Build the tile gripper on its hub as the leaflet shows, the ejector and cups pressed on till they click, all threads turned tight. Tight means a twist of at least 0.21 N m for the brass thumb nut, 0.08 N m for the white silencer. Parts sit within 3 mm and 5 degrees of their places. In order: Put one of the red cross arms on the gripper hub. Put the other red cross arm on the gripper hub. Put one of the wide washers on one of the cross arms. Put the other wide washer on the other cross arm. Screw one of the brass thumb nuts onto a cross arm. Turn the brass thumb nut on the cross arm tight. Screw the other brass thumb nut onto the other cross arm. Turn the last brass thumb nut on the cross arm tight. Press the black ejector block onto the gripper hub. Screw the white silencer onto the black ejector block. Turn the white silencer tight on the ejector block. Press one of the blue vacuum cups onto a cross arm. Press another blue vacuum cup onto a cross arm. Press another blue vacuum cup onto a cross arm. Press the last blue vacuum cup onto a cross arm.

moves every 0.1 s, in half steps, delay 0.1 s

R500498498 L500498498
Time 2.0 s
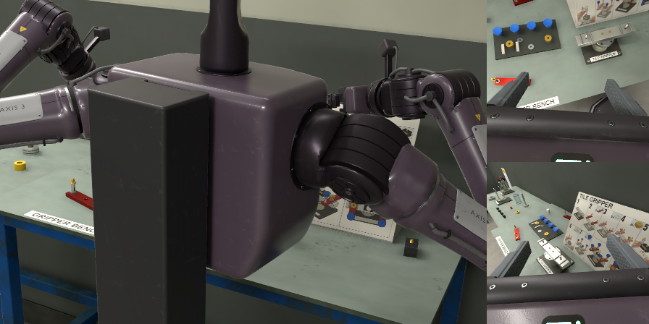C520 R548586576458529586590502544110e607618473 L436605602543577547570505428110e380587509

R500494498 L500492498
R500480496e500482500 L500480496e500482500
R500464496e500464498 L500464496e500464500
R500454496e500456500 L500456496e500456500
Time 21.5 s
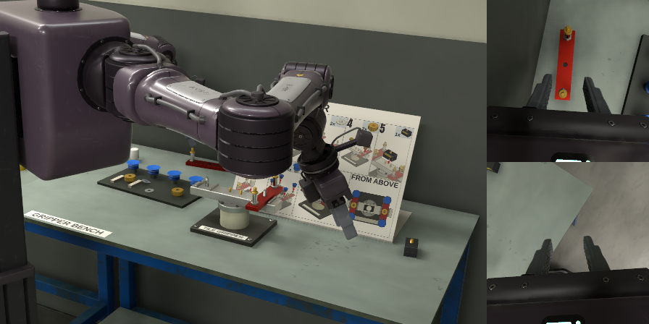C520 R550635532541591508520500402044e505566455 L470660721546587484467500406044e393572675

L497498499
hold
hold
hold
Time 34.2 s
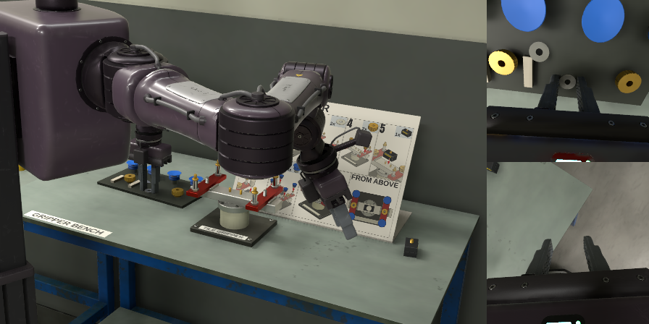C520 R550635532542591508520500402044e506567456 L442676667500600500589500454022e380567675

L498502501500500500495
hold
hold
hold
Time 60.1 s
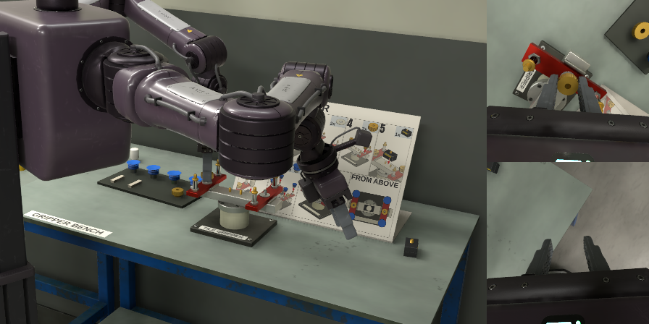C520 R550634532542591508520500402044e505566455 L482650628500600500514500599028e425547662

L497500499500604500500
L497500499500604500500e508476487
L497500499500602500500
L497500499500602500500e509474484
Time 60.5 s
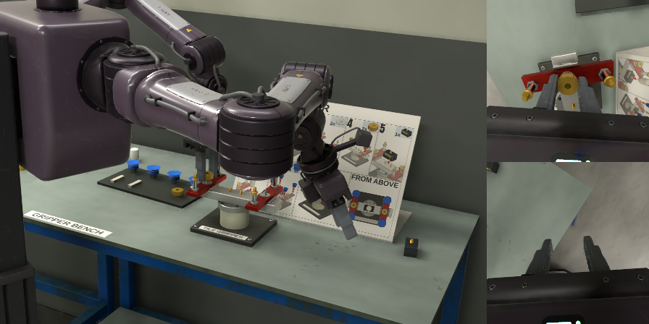C520 R550635532542591508520500402044e505567455 L482650628500600500580500560028e426542659

L497500499500604500500
L497500499500604500500
L497500499500604500500e504490492
L496500499500604500500
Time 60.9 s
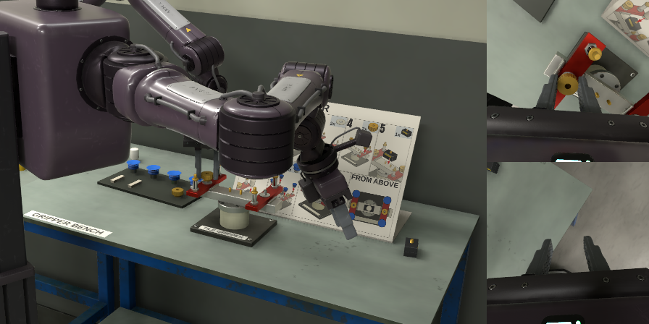C520 R550635532542591508520500402044e505567455 L482650628500600500599500486028e427537656

L496500499500604500500e502502499
L496500499500602500500
L496500499500602500500e501504502
L496500499500604500500e503506501
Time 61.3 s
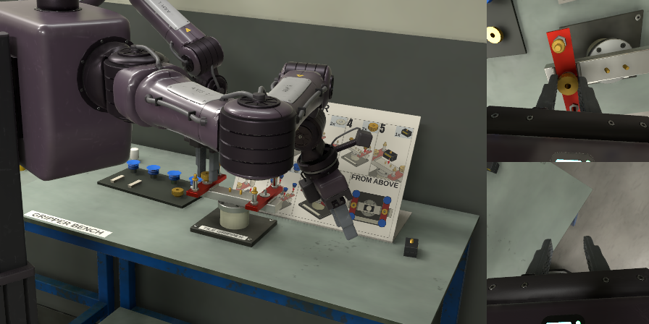C520 R550635532542591508520500402044e505567455 L482650628500600500560500420028e427537656

L496500499498604501500e503508501
L496500499500602500500e504502499
L496500499500602500500e504504499
L496500499500604500500e505502496
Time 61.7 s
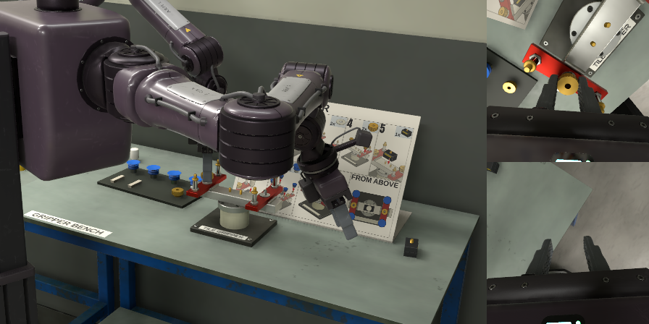C520 R550635532542591508520500402044e505567455 L482650628501600500486500401028e427537656

L496500499500604500500e504504499
L496500499500604500500e504502499
L496500499500602500500e504504499
L496500499500602500500e505502496
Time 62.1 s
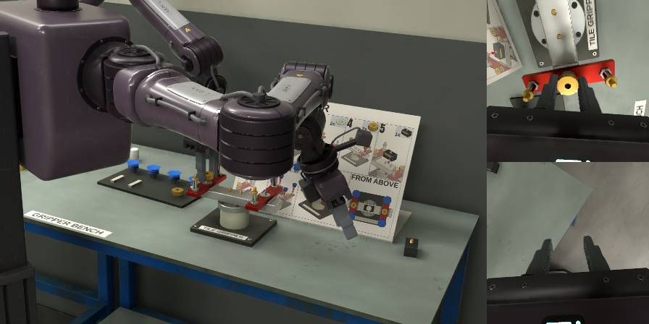C520 R550635532542591508520500402044e505567455 L482650628500600500420500440028e427536656

L496500501500604500500e504504499
L496500501500604500500
L496500501502604499500
L496500501502596499500
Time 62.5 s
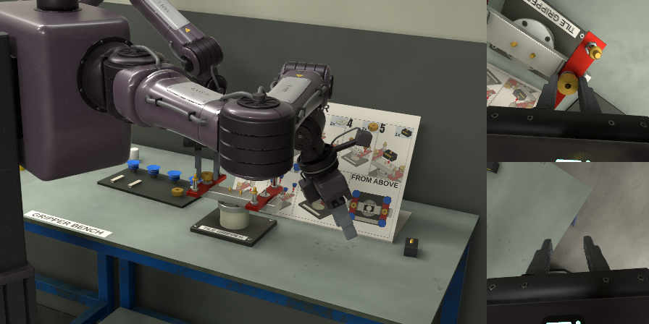C520 R550635532542591508520500402044e505567455 L482650628500600500401500515028e428534654

L496500501500560500500
hold
hold
hold
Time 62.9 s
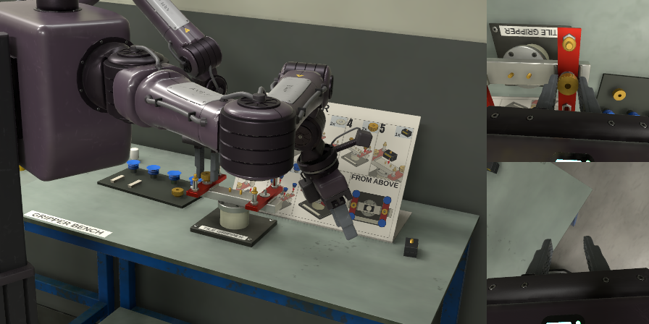C520 R550635532542591508520500402044e506567456 L482650628500600500413500549028e428532653

L496500501500500500510
L496500501500500500509
hold
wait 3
L499500498500476500500
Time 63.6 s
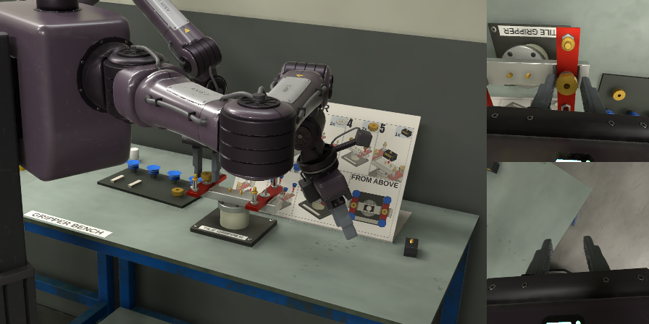C520 R550635532542591508520500402044e506567456 L482650628500600500413500549037e428533653

L499500498500432500500
L498498501500402500500
L496498501500394500500
L496498499500394500500
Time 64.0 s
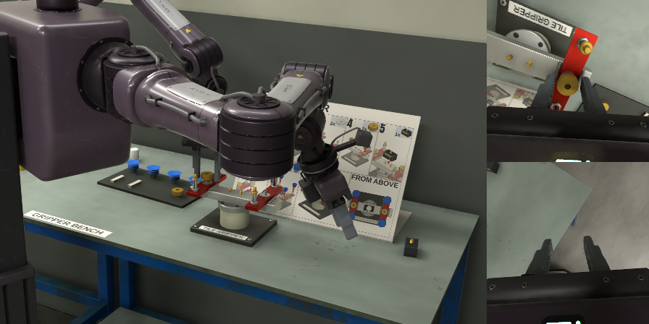C520 R550635532542591508520500402044e505567456 L482650628500600500400500497037e427538657

L497498499500394500500
L497498499500394500500
L498500501502394499500e498524511
L498500501502392499500
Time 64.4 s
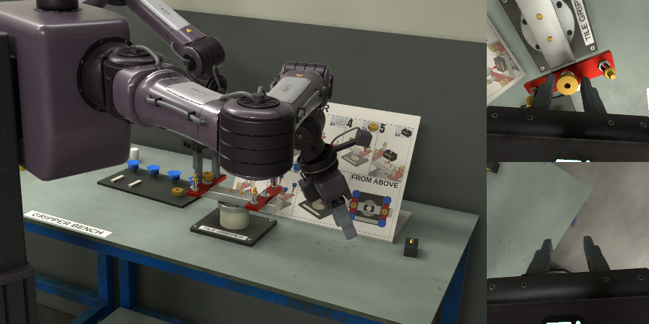C520 R550635532542591508520500402044e505567455 L482650628500600500433500426037e426544660

L497498499499392498500
L496498499499394498500
L496500501500394500500e500522506
L498500501500392500500
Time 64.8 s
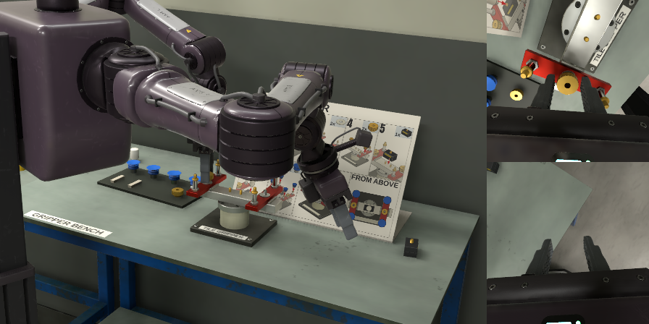C520 R550635532542591508520500402044e505567455 L482650628500600500508500400037e424549663

L499498498500394500500
L497500499500394500500
L496498501500392500500e502502499
L496498501500392500500
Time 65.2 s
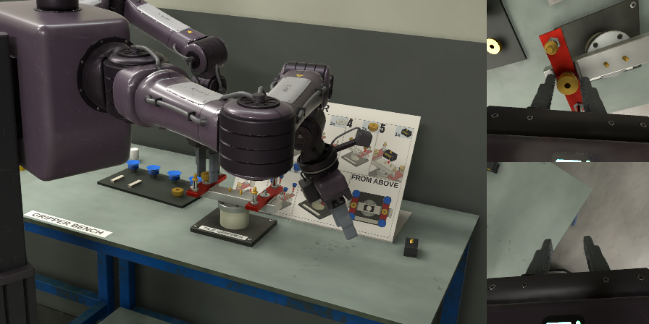C520 R550635532542591508520500402044e505567455 L482650628500600500578500438037e424553664

L497498499500394500500e502498499
L496500499500394500500e505494496
L498498501500394500500
L498498501500394500500e505498496
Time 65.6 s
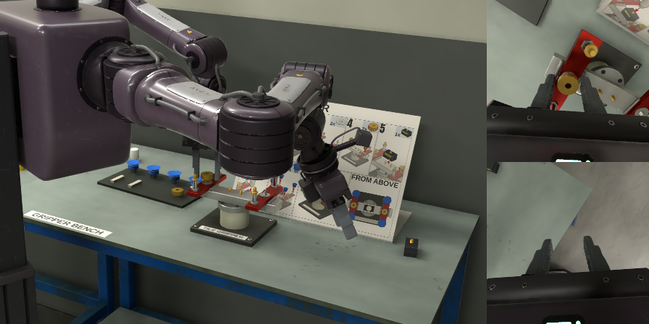C520 R550635532542591508520500402044e505566455 L482650628500600500599500514037e424554664

L496500501500392500500
L497498499500394500500e502502499
L496498499500394500500e503496497
L496498501500394500500e502500499
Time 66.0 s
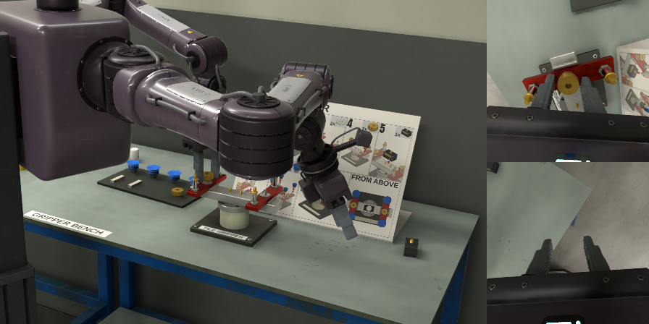C520 R550635532542591508520500402044e505567455 L482650628500600500558500581037e424553664

L497500499500392500500e502496499
L498500501500392500500
L498498501500394500500e501512502
L496498501500418500500
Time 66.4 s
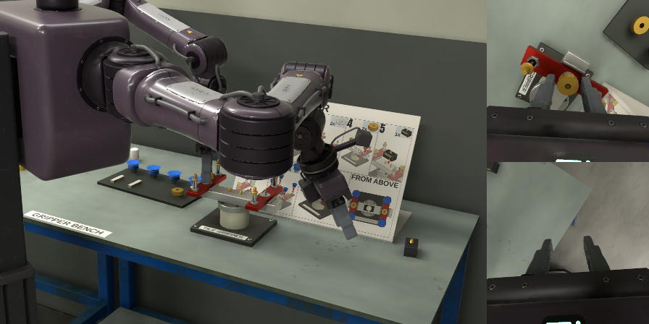C520 R550635532542591508520500402044e505567455 L482650628500600500481500598037e424554664

L497498499499460498500
L497500499
L496500499500500500500
L496498501500500500463
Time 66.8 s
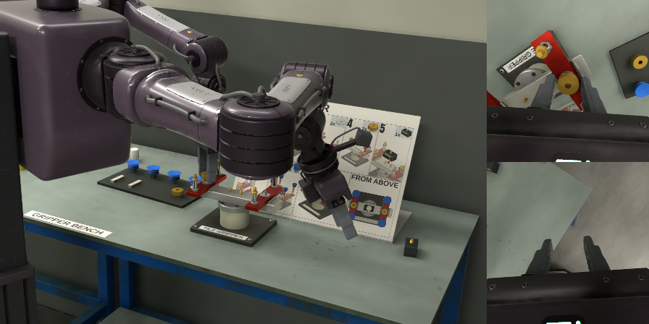C520 R550635532542591508520500402044e505567455 L482650628500600500454500589037e423555665

L498498501
hold
hold
hold
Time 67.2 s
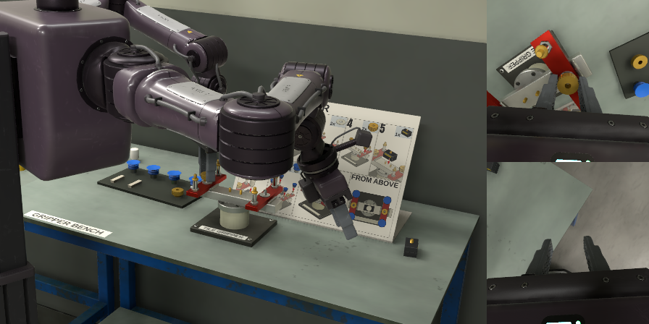C520 R550635532542591508520500402044e505567455 L482650628500600500454500589028e423555665

hold
L496500499500526500500
L496500499500570500500
L496500499500600500500e507478491
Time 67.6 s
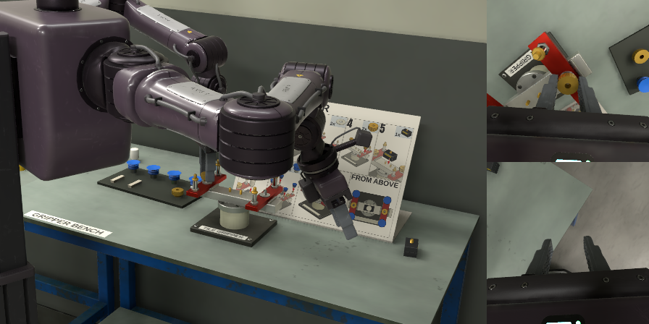C520 R550635532542591508520500402044e505567455 L482650628500600500477500597028e423554665

L496500499500608500500
L496500499500610500500
L496500499500610500500e510472486
L496500499500610500500
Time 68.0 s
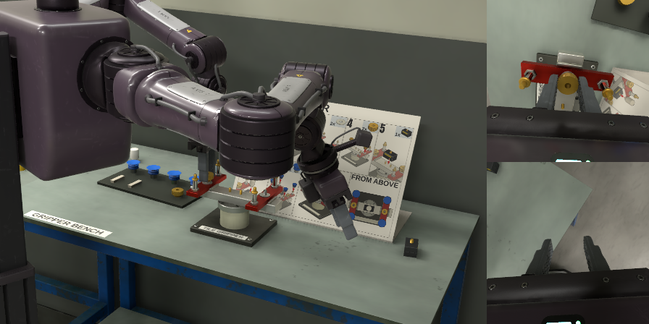C520 R550635532542591508520500402044e505567455 L482650628500600500557500582028e424548663

L496500499502610499500
L496500499502610499500
L496500499500610500500e511474483
L496500499500610500500
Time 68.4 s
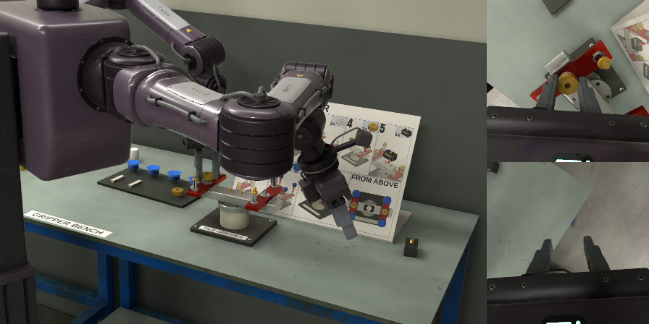C520 R550635532542591508520500402044e505567455 L482650628500600500599500514028e426542660

L496500499500610500500
L496500499500610500500e510472480
L496500499500610500500e508478482
L496500499500610500500e506494492
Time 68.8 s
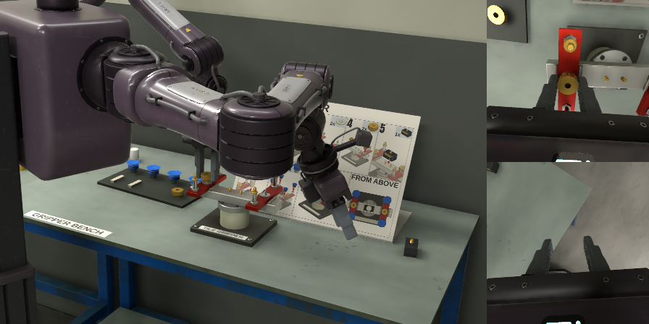C520 R550635532542591508519500402044e505567455 L482650628500600500576500435028e427537656

L496500499500610500500e503506501
L496500499500610500500
L496500499500610500500e504502499
L496500499500610500500e503504501
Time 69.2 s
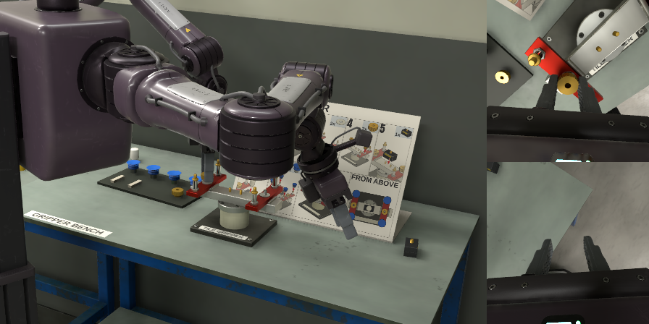C520 R550635532542591508520500402044e505567455 L482650628500600500503500400028e427536656

L496500499500610500500e501506504
L496500499500610500500
L496500499500610500500e504502499
L496500499500608500500e503508501
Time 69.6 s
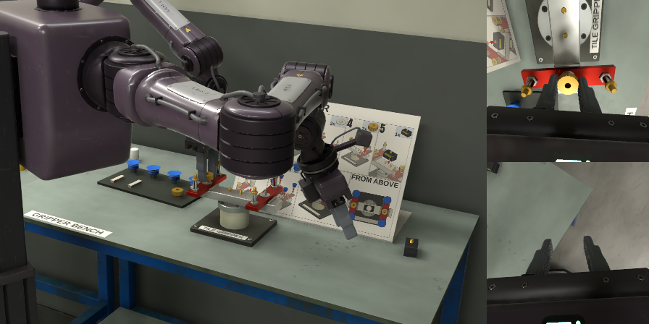C520 R550635532542591508520500402044e505566455 L482650628500600500428500431028e427536656

L496500499500608500500e503506501
L496500499500610500500e503506501
L496500499500610500500e504502499
L496500499500610500500
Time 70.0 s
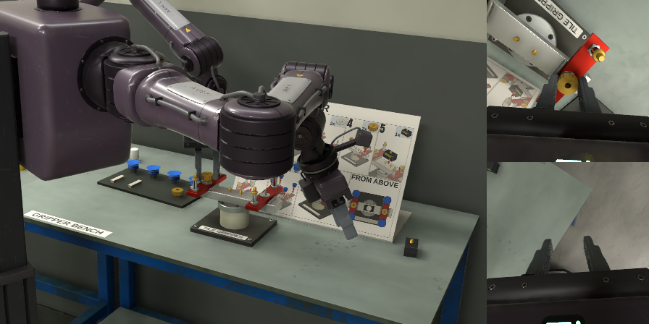C520 R550635532542591508520500402044e505567455 L482650628500600500400500507028e427536656

L496500499500610500500
L496500499500586500500
L496500499500540500500
hold
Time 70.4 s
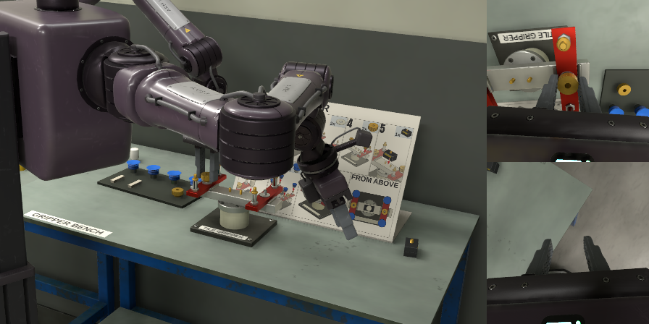C520 R550635532542591508520500402044e505566455 L482650628500600500421500561028e428533653

hold
L496500499500500500510
L496500499500500500509
hold
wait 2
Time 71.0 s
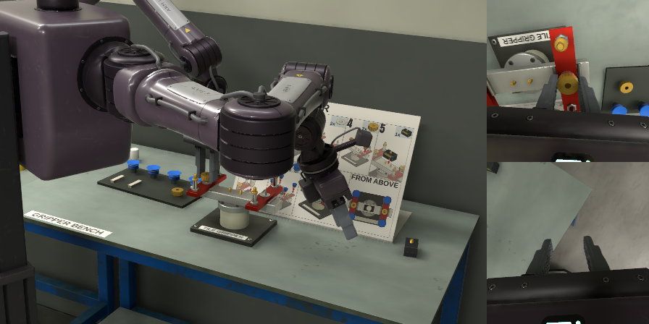C520 R550635532542591508520500402044e505566455 L482650628500600500422500562030e428533653

L498498501
L498498501500490500500
L498498501500452500500
L498498501500412500500
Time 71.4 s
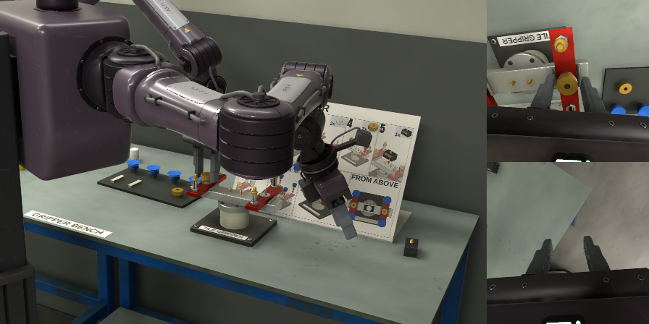C520 R550635532542591508520500402044e505566455 L482650628500600500417500556037e428534654

L498498501499394498500
L498500501499390498500
L498500501500390500500
L497498499500390500500e500526511
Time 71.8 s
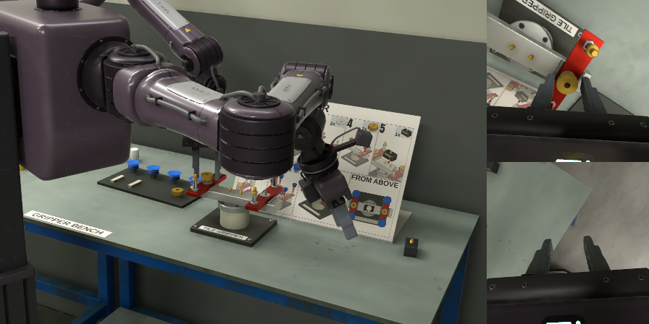C520 R550635532542591508520500402044e505566455 L482650628500600500402500480037e426541659

L497498499500390500500
L496500499500390500500
L496500501500390500500
L498500501500392500500
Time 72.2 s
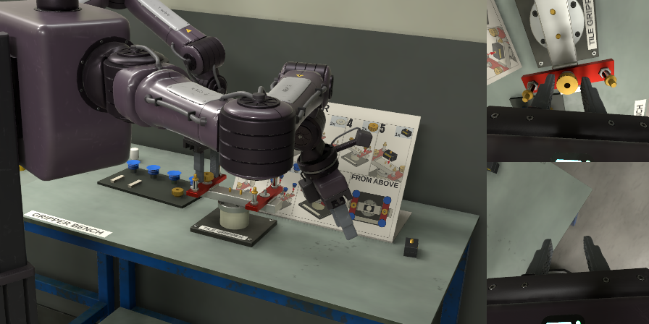C520 R550635532542591508520500402044e505567455 L482650628500600500449500414037e425547662

L498498501500392500500e500522506
L498498501500390500500
L497498499500390500500
L496500499500390500500
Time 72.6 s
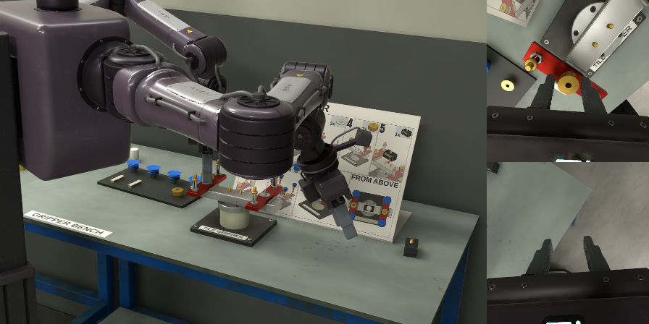C520 R550635532542591508520500402044e505567455 L482650628500600500530500405037e424552664

L496500499502390499500e501508502
L498500501502392499500e505496496
L497498499500390500500e502500499
L497498499500390500500e502498499
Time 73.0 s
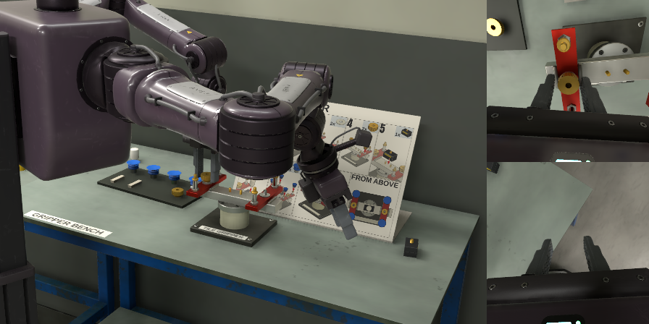C520 R550635532542591508520500402044e505567455 L482650628500600500591500458037e424553664

L498500501500390500500
L498500501500390500500e502498499
L496500501500390500500e505496496
L496498499500390500500e505498496
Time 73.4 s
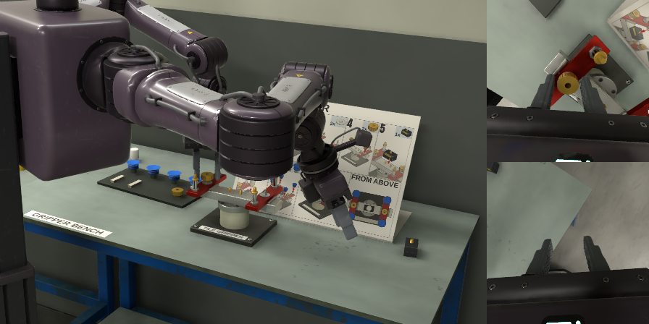C520 R550635532542591508520500402044e505567455 L482650628500600500592500539037e424553664

L497498499500390500500e502498499
L498498501500390500500e502502499
L498498501499390498500e503498497
L496500501499390498500
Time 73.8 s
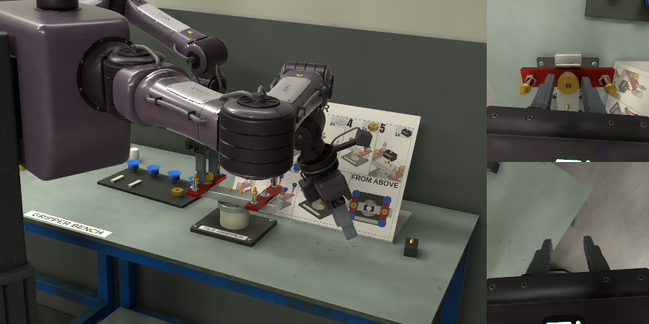C520 R550635532542591508520500402044e505567455 L482650628500600500533500595037e424553664

L496498499500390500500e498514505
L496500499500398500500
L497498499500438500500
L498500501500478500500
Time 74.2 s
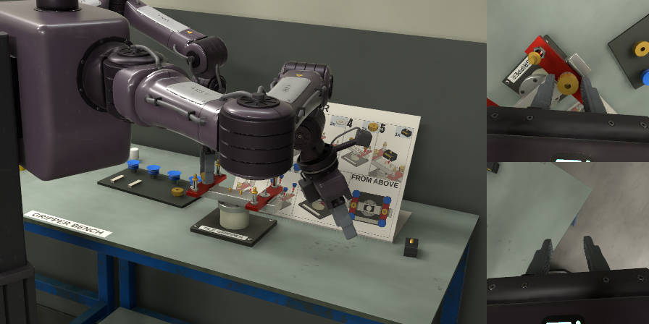C520 R550635532542591508520500402044e505567455 L482650628500600500458500591037e423556665

hold
L497500499500500500463
hold
L496498501
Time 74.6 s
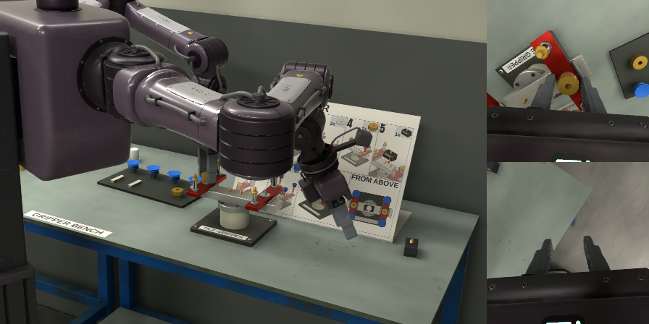C520 R550635532542591508520500402044e505567455 L482650628500600500454500589037e424556665

hold
hold
hold
L498498501500508500500
L498498501500548500500
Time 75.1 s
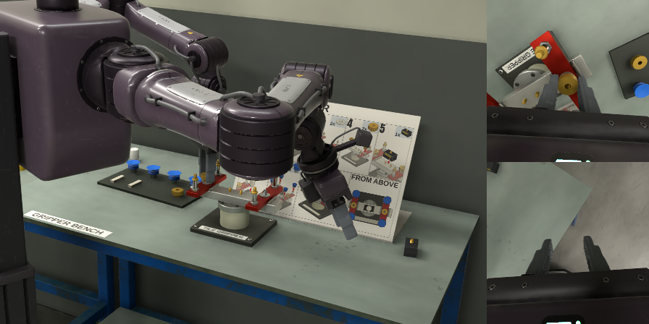C520 R550635532542591508520500402044e505567455 L482650628500600500455500589026e423556665

L498498501499588498500e502478495
L498498501500606500500
L497498499500610500500
L497498499500610500500e506476492
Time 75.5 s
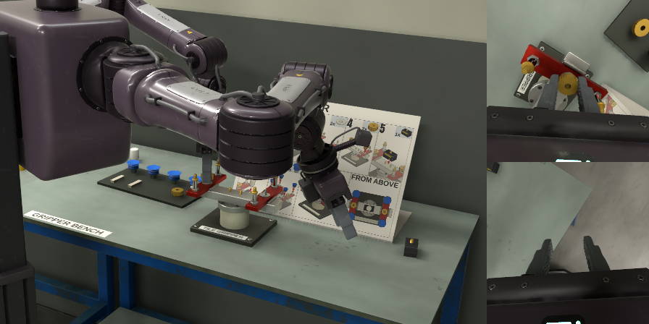C520 R550635532542591508520500402044e505567455 L482650628500600500518500598026e424552664

L497498499500610500500
L497498499500610500500
L497498499500610500500e508472487
L497498499500610500500
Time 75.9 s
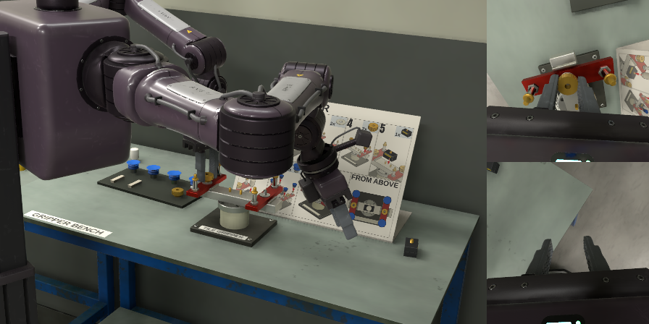C520 R550635532542591508520500402044e505566455 L482650628500600500585500552026e425546662

L497498499500610500500
L496498499500610500500e508472482
L496498499500610500500
L496498499500610500500
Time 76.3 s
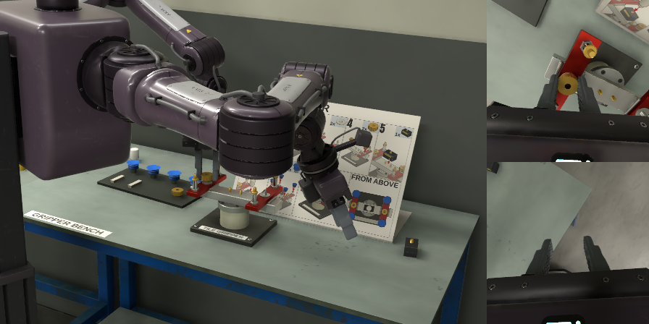C520 R550635532542591508520500402044e505567455 L482651628500600500596500472026e426540658

L496498499500610500500
L496498499500610500500e507488489
L496498499500608500500e502500499
L496498499500608500500e504502499
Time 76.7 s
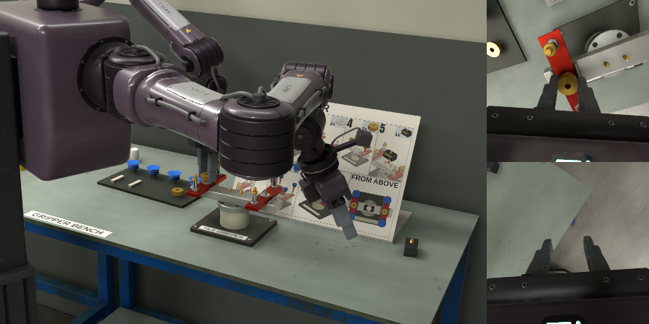C520 R550635532542591508519500402044e505567455 L482651628500600500543500410026e427537656

L496498499500610500500e504502499
L496498499500610500500e503500497
L496498499500610500500e501504502
L496498499500610500500
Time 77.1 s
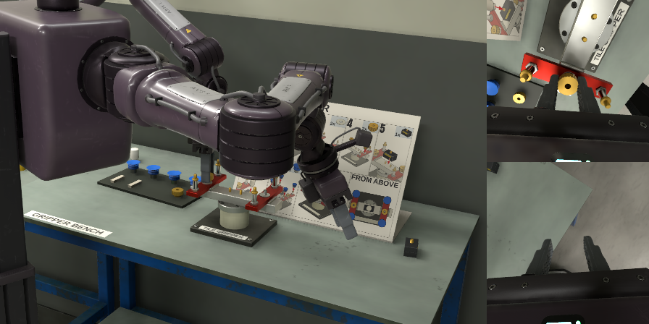C520 R550635532542591508520500402044e505567455 L482651628500600500462500407026e427537656

L496498499500608500500e504502499
L496498499500610500500e501504502
L496498501500610500500e501504502
L496498501500610500500
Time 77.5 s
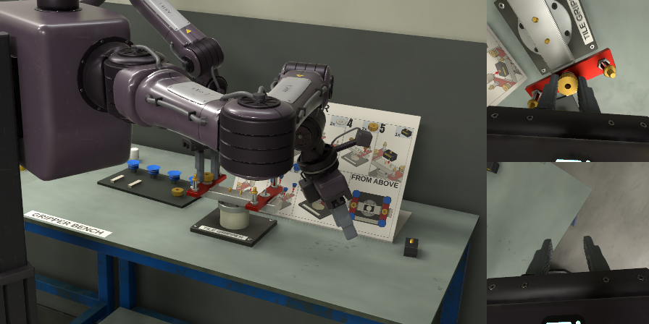C520 R550635532542591508520500402044e505567455 L482651628500600500406500466026e427537656

L496498501500610500500
L496498501500610500500
L496498501500600500500
L496498501500562500500
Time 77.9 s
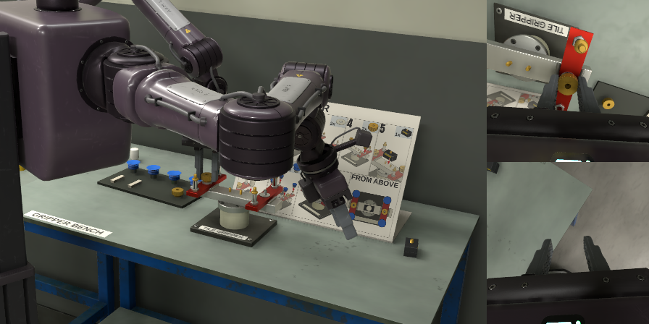C520 R550635532542591508520500402044e505567455 L482651628500600500411500546026e429532652

L496498501500522500500
hold
hold
L496498501500500500511
hold
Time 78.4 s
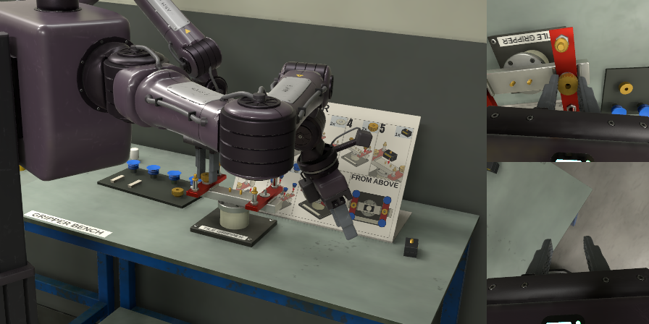C520 R550635532542591508520500402044e506567456 L482651628500600500421500562026e429531651

hold
hold
L497500499500476500500
L497500499500432500500
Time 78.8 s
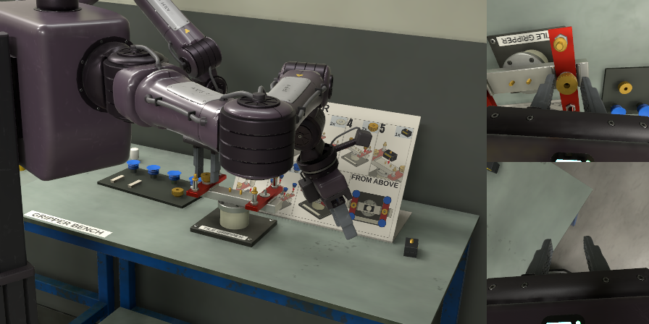C520 R550635532542591508520500402044e506567456 L482651628500600500417500556037e429532652

L497498499500400500500
L498498501499392498500
L498498501501390497500
L498500501500390500500
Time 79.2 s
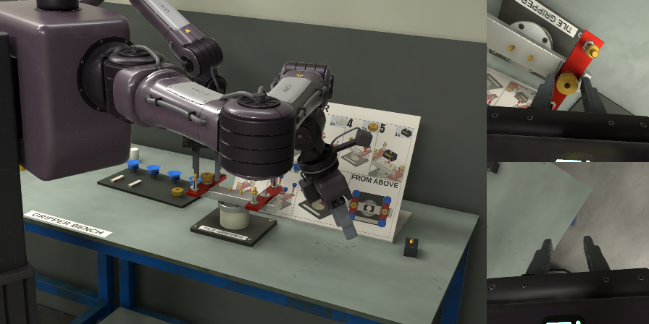C520 R550635532542591508520500402044e506567456 L482651628500600500402500480037e427538657

L497500499500392500500e498526513
L497500499500392500500
L497498499500390500500
L496498501500390500500
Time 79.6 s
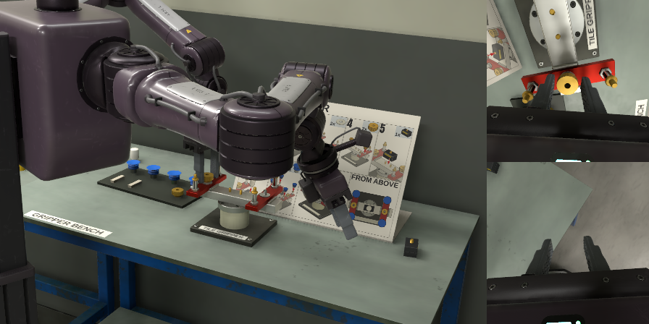C520 R550635532542591508520500402044e505567455 L482651628500600500449500414037e426544661

L498500501500392500500e499524509
L497500499500392500500
L497498499502390499500
L497498499500390500500
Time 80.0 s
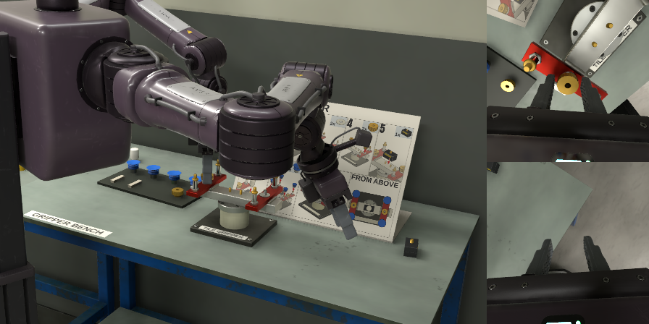C520 R550635532542591508520500402044e505567455 L482651628500600500529500404037e425550663

L496500501499390498500
L496500501500392500500e499520504
L497498499500392500500e505496496
L497498499500390500500
